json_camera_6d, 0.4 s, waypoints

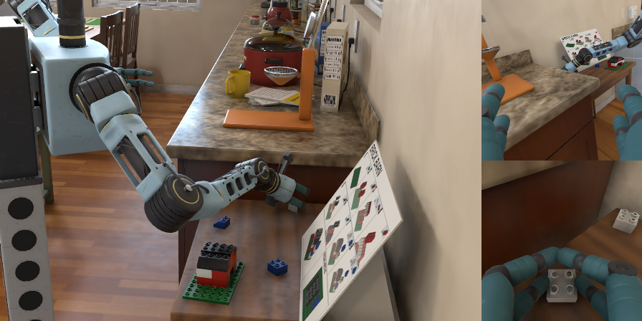R 156 98 1616, 58 30 75, 71 26 -65, 0, tips 19 -8 126, 19 3 124, -19 21 130, -19 -21 131. L -335 -233 1879, 75 31 -58, -66 43 -62, 112, tips 19 66 131, 19 -66 131, -19 -66 131, -19 66 131. Base. Camera 682, 3 -94 -35
{"right": {"position": [0.156, 0.098, 1.616], "rotation": [0.394, -0.917, 0.061, 0.709, 0.262, -0.655], "gripper": 0.000, "thumb": [0.019, -0.008, 0.126], "index": [0.019, 0.003, 0.124], "middle": [-0.019, 0.021, 0.130], "ring": [-0.019, -0.021, 0.131]}, "left": {"position": [-0.335, -0.233, 1.879], "rotation": [-0.058, -0.847, -0.528, -0.656, 0.431, -0.620], "gripper": 0.112, "thumb": [0.019, 0.066, 0.131], "index": [0.019, -0.066, 0.131], "middle": [-0.019, -0.066, 0.131], "ring": [-0.019, 0.066, 0.131]}, "base": [0.000, 0.000, 0.000]}

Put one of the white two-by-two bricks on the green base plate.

{"right": {"position": [0.156, 0.081, 1.610], "rotation": [0.394, -0.917, 0.061, 0.709, 0.262, -0.655], "gripper": 0.022, "thumb": [0.019, -0.019, 0.131], "index": [0.019, 0.019, 0.131], "middle": [-0.019, 0.018, 0.130], "ring": [-0.019, -0.018, 0.131]}, "left": {"position": [-0.335, -0.233, 1.879], "rotation": [-0.057, -0.846, -0.529, -0.656, 0.432, -0.619], "gripper": 0.112, "thumb": [0.019, 0.066, 0.131], "index": [0.019, -0.066, 0.131], "middle": [-0.019, -0.066, 0.131], "ring": [-0.019, 0.066, 0.131]}, "base": [0.000, 0.000, 0.000]}
